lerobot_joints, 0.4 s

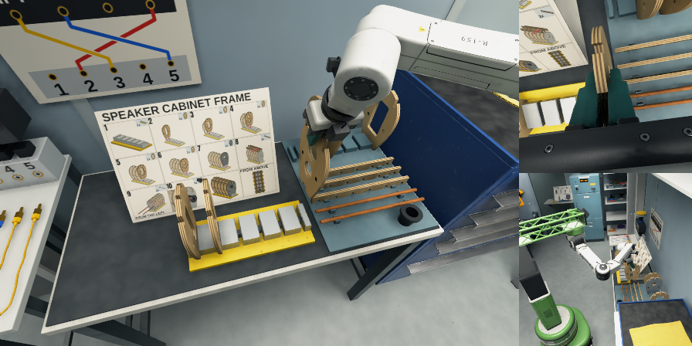R joints 93 80 -90 119 -118 81 57, 716 -247 240, 35 -19 -92, -50 -86 -1, 13. Torso joints 445. Base. Head -44 50. Camera 497 141 626, 46 -45 -77, -69 -72 0
{"j1.pos": 92.7, "j2.pos": 80.3, "j3.pos": -90.3, "j4.pos": 118.6, "j5.pos": -118.0, "j6.pos": 80.8, "j7.pos": 56.7, "grip.pos": 14, "t1.pos": 445.1, "forward.pos": 0.0, "left.pos": 0.0, "turn_left.pos": 0.0, "pan.pos": -44.0, "tilt.pos": 50.1}

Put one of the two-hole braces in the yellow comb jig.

{"j1.pos": 79.4, "j2.pos": 78.7, "j3.pos": -90.2, "j4.pos": 124.5, "j5.pos": -121.8, "j6.pos": 89.4, "j7.pos": 73.8, "grip.pos": 0, "t1.pos": 445.1, "forward.pos": 0.0, "left.pos": 0.0, "turn_left.pos": 0.0, "pan.pos": -44.0, "tilt.pos": 50.1}
